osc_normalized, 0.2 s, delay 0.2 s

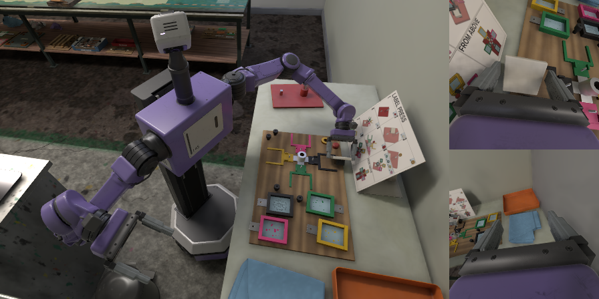R 400 -414 431, 87 34 -36, 37 -93 3, 94. L 549 414 54, 42 -70 -57, -86 -52 0, 94. Base. Camera 645 -428 986, -45 45 -77, 76 65 -5

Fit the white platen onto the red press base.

[0.000, 0.000, 0.000, 0.000, 0.000, 0.000, -1.00, 0.000, -0.004, -0.003, 0.000, 0.000, 0.000, -0.99, 0.000, 0.000, 0.000]
